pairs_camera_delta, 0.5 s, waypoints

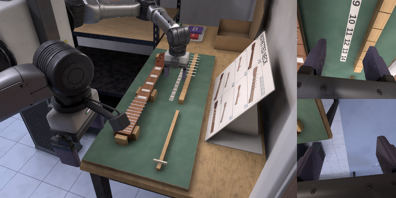R -135 84 482, 1 78 62, -29 60 -75, 94. L 118 -108 1013, 0 78 62, 95 19 -25, 64. Base. Camera 638, -1 -78 -62

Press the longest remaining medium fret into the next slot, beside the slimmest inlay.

R: position x=+0 y=+0 z=+0 | L: position x=+73 y=-26 z=+63 rotation rx=+0.3 ry=+0.2 rz=-0.4 | base forward=+0 left=-1 turn_left=+0.0
